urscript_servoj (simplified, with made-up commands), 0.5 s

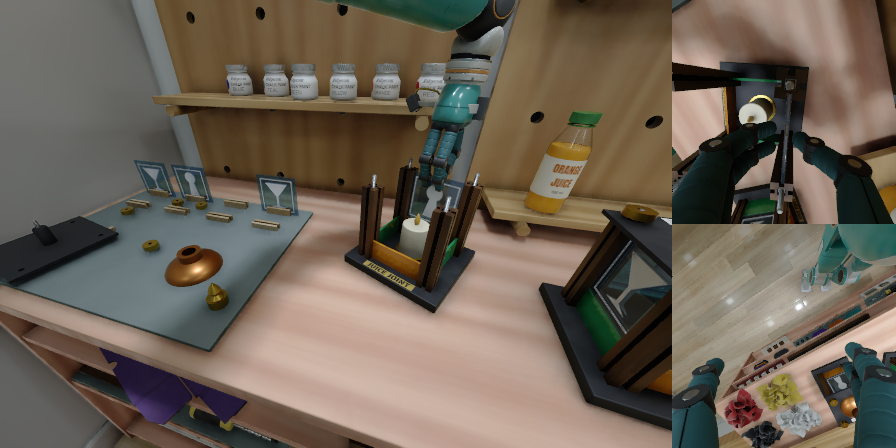R joints 112 108 -75 133 121 -97 -39, 270 -326 386, 0 0 -100, 0 100 0, 126, tips 0 -75 146, 12 74 147, -12 74 147. L joints 88 41 -79 52 -85 85 31, 594 229 153, -7 1 -100, 100 5 -7, 17, tips 0 18 146, 12 -16 146, -12 -16 147. Torso joints 481. Base. Head 45 32. Camera 171 63 317, 60 60 -53, 71 -71 0
right: servoj([1.9504, 1.8873, -1.3122, 2.3204, 2.1188, -1.7004, -0.6834])
right: rq_move(0)
right: set_thumb([0.000, -0.075, 0.146])
right: set_index([0.012, 0.074, 0.147])
right: set_middle([-0.012, 0.074, 0.147])
left: servoj([1.5334, 0.7201, -1.3824, 0.8990, -1.4800, 1.4804, 0.5373])
left: rq_move(221)
left: set_thumb([0.000, 0.018, 0.146])
left: set_index([0.012, -0.016, 0.146])
left: set_middle([-0.012, -0.016, 0.147])
set_torso([0.481])
set_base([0.000, 0.000, 0.0000])
set_head([0.7848, 0.5586])

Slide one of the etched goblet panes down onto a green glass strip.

right: servoj([1.9511, 1.8867, -1.3116, 2.3217, 2.1196, -1.7006, -0.6814])
left: servoj([1.5717, 0.8110, -1.3667, 1.0282, -1.4595, 1.5312, 0.6023])
set_head([0.7827, 0.5592])
